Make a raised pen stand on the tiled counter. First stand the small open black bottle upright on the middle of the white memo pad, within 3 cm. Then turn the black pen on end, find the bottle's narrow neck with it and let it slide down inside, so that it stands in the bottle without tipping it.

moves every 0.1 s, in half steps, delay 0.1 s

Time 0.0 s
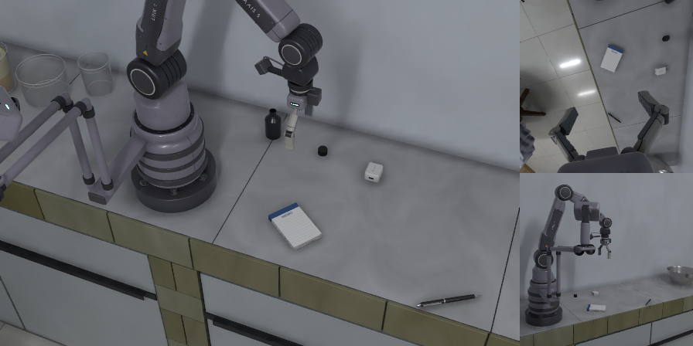C546 R511740507499600500538500593092

hold
R499504508503500499500
R495512520504500500496
R494524539509500500500
R492538558516500498496
R488550576520502500500
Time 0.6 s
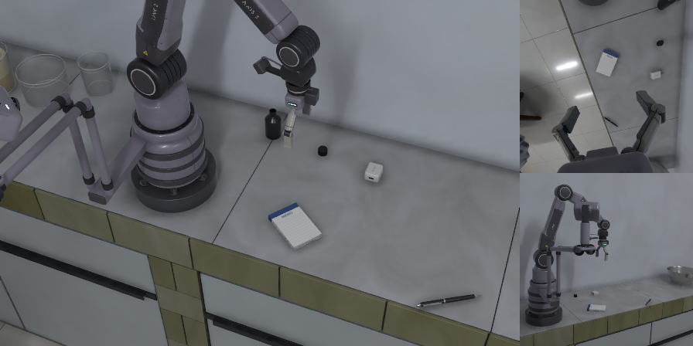C546 R510744513500600505538495593087

R486556586521504503500
R485558592523504504500
R483558591520506505496
R483558591516508507500
R484556589513508510496
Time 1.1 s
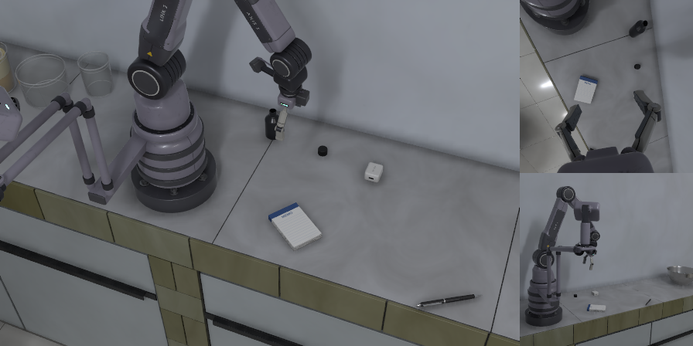C546 R506758535498597522541480589082

R484558589512510512500
R484558589509510513500
R484558589504510515500
R485558592502512516496
R486558590498512514500
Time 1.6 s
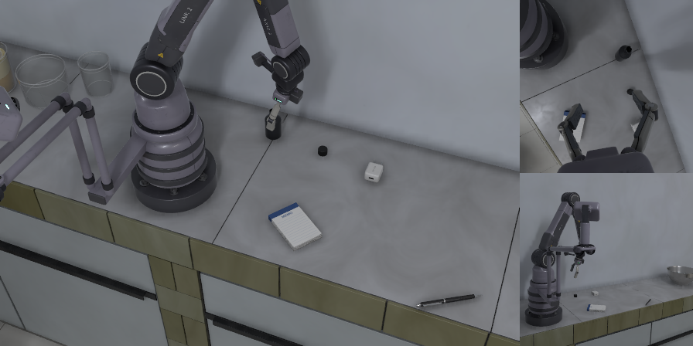C546 R502773559489594531551478583078

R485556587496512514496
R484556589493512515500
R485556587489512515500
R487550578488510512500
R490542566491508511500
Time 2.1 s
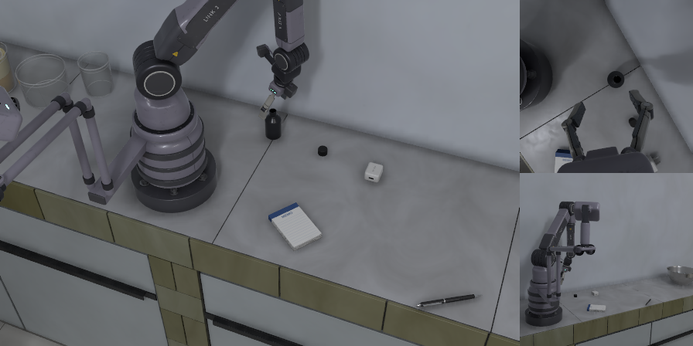C546 R498789584479594527563491577071

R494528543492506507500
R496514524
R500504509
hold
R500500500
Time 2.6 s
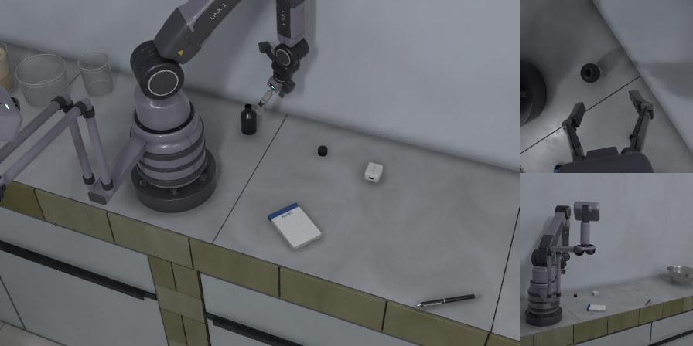C546 R496796594475594523566500575071

hold
hold
R493500501503502503500
R485500504507504510500
R470498508513504515500
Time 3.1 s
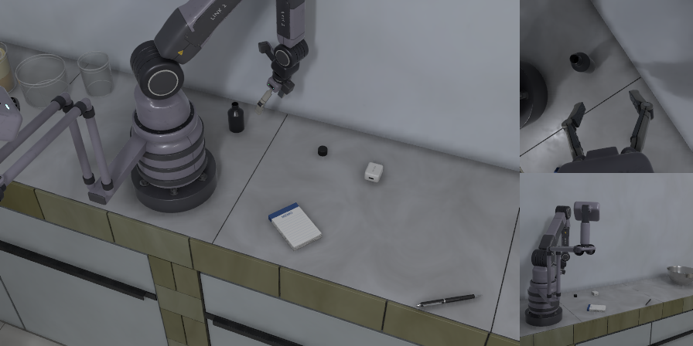C546 R496796594474594524567500574071

R459498512518506519500
R451498515522508523500
R450496515524508524500
R457496513521506521500
R466498511515504516500
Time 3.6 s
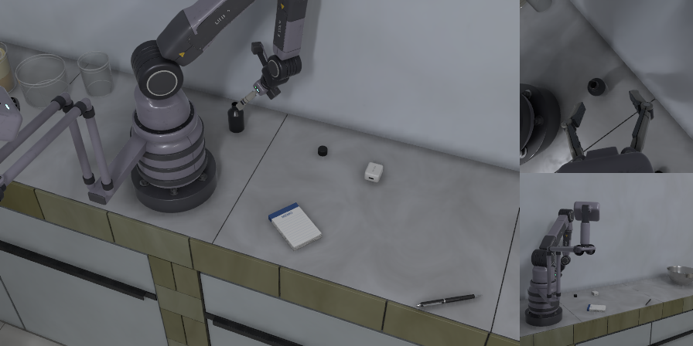C546 R484795598459580543572500570071

R479498508510504511500
R489500504
hold
hold
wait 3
R490506502505500504500
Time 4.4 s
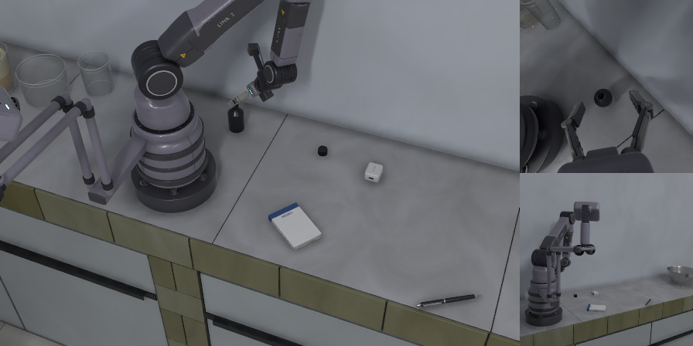C546 R480795600455575549573500568071

R478514505511500509500
R471528507512502512500
R471542507512502512497
R480558506509502509500
R489566504505500504500
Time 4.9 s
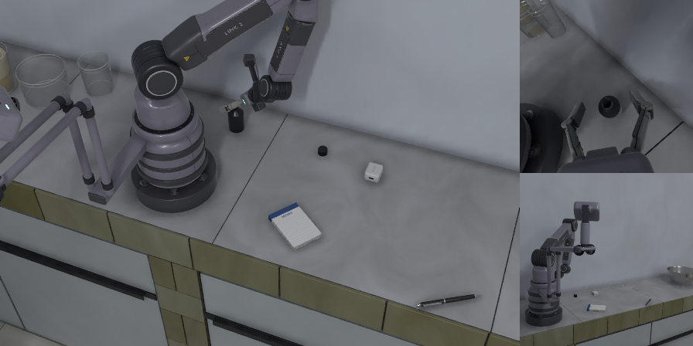C546 R474802601449565556574500567071

R496564500502500501496
R498554499500500500492
R500538500
R500520500500500500474
R500510500
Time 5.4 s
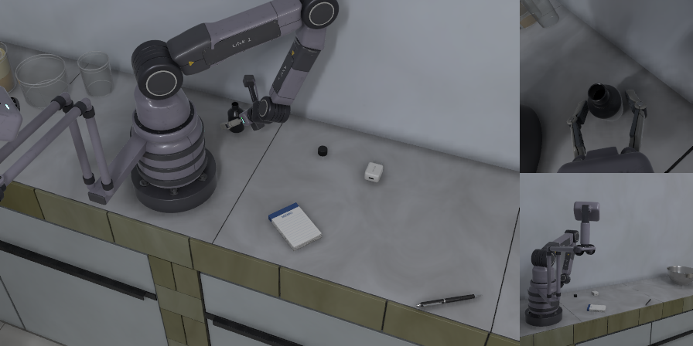C546 R473816601448564557574500567060

hold
R500502500
hold
hold
R501490498
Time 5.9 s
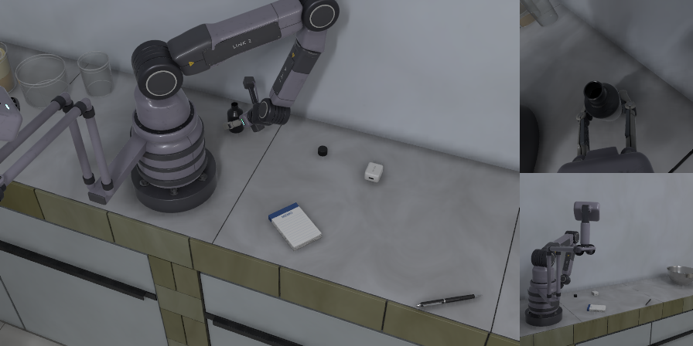C546 R473817601448564557574500567040

R502478496500500500494
R505464489503498499500
R511458476507496499500
R521462453514494498500
R531474431521492498500
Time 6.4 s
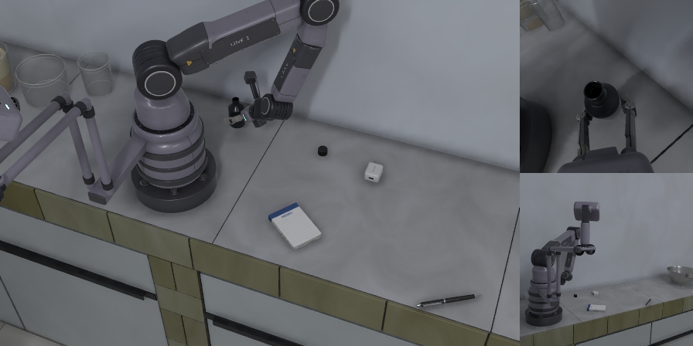C546 R474810599448563558573498568039

R538488416523488497500
R540494406521486496500
R543498401518484495500
R543498401513482495500
R543498399507478494500
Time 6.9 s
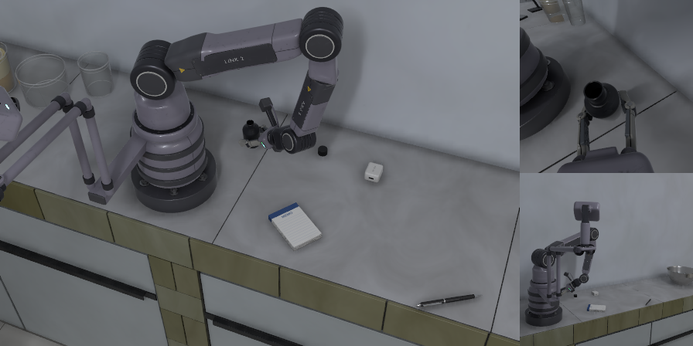C546 R485806573443553563564481574039

R543498401502478495500
R543500401500478496500
R542500403495478498500
R542498403488478497500
R545498400484478497500
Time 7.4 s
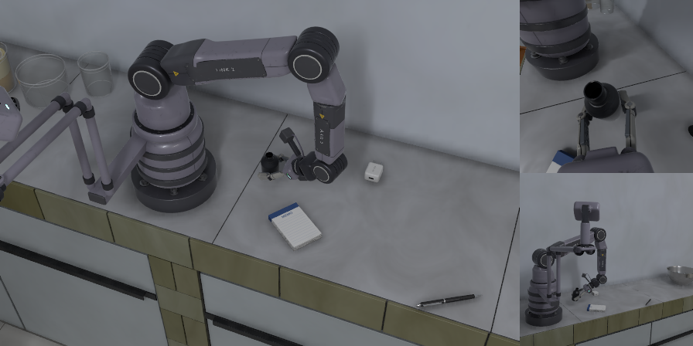C546 R496806545433555550547479586039

R544498403480480500500
R541498404478480501500
R533500421478484499500
R527500440480488500500
R519500463487492501500
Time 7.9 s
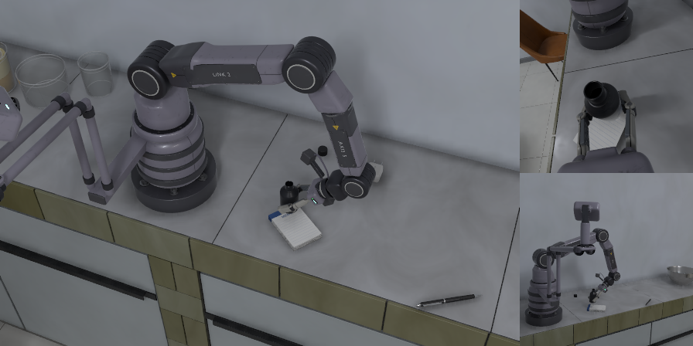C546 R506806520427563528532495595039

R510500483494496499500
R504500495
hold
R500500500
hold
R500502500
R500510500
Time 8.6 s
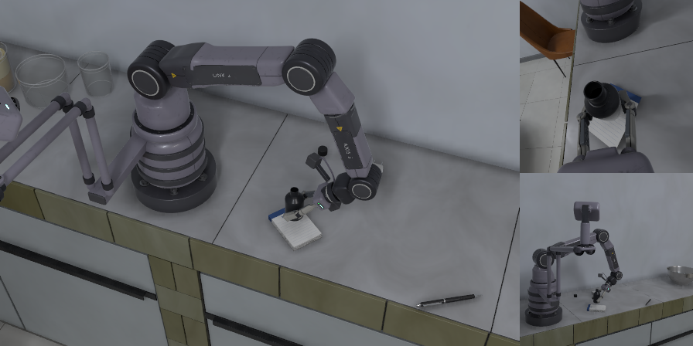C546 R508805516427564523529500596039

R502518501
R502524501
R503528499
R503526499
R500518500
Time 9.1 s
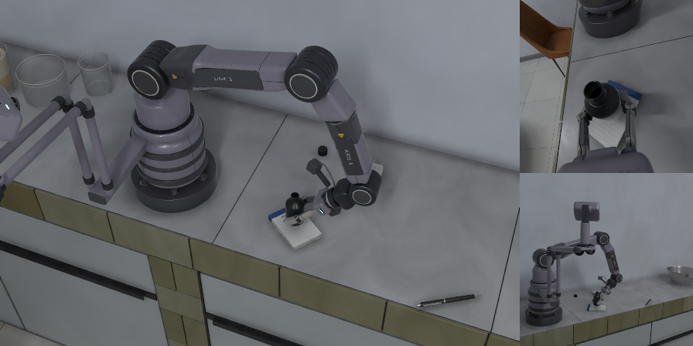C546 R509811516427564523529500596039

R500512500
R500508500
hold
R500502500
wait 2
R500500500
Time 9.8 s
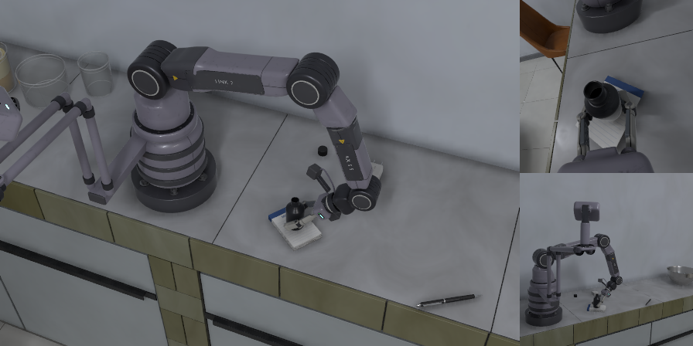C546 R509814516427564523529500596039

hold
hold
hold
R500500500500500500510
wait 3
R500496500500500500512
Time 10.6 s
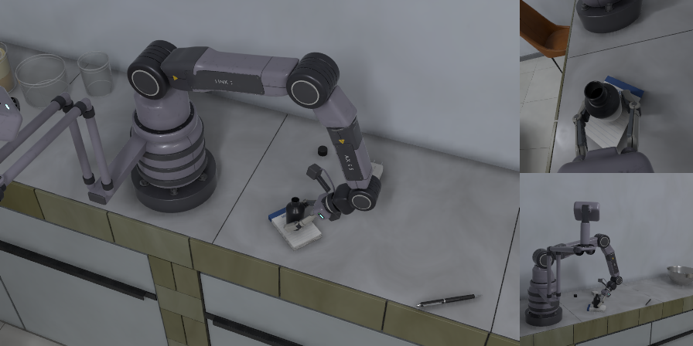C546 R509814516427564523529500596049

R500484500
R500468500
R500446500
R503430497
R512428492500498496500
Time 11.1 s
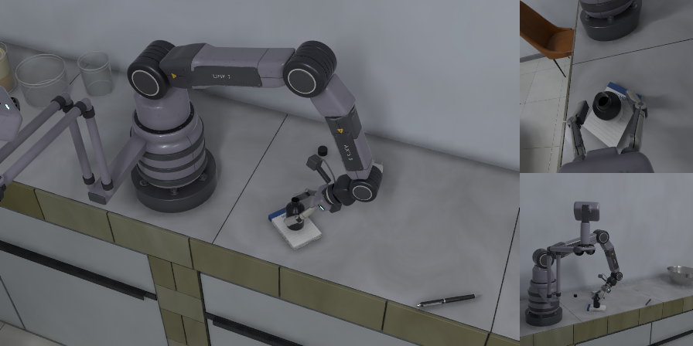C546 R509807516427564523529500596061

R524440485499496488500
R538466473498494479500
R552490462497492472495
R562504455497490468500
R568512452499488464489
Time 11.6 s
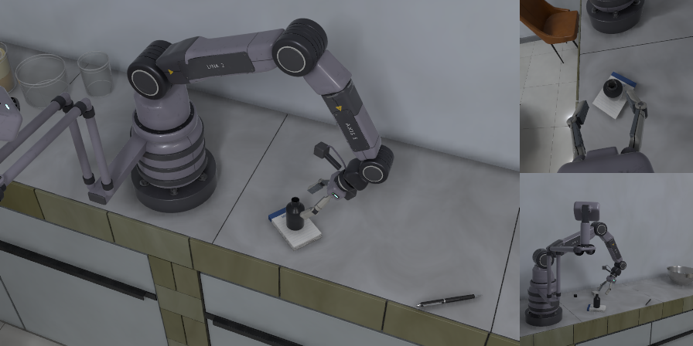C546 R519794509438577518524497597060

R570514452499488462500
R570514452497490463494
R568514452497490463500
R568514452498490462493
R568514452498490462500
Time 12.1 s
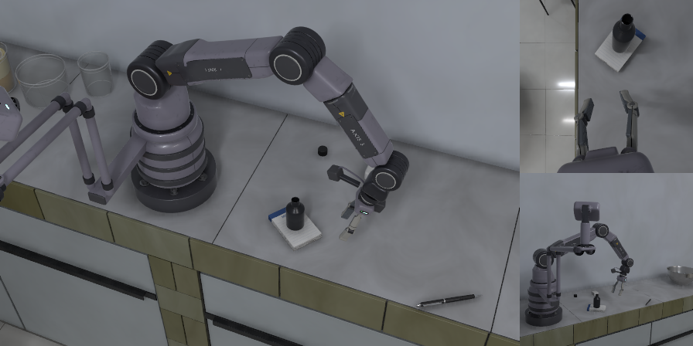C546 R537798496466593511512492599044

R568514452497490463500
R570514452497488463500
R570514452497488463500
R567514453499490464500
R568512452499490462500
